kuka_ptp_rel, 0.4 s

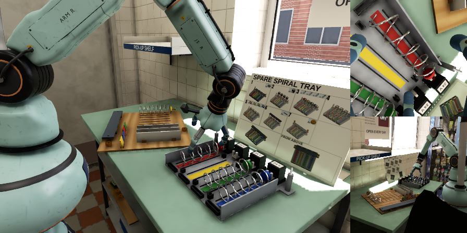R joints 30 41 100 38 53 -78, 464 -136 117, 8 48 -87, 93 27 24, 122, tips 0 -69 147, 59 34 147, -60 35 147. Torso joints 313. Base. Camera 8 -653 451, 52 78 -35, 83 -56 0

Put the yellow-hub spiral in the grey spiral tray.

PTP_REL {A1 -11.50, A2 -4.37, A3 7.47, A4 5.35, A5 -10.20, A6 7.15}
GRIP(124.2)
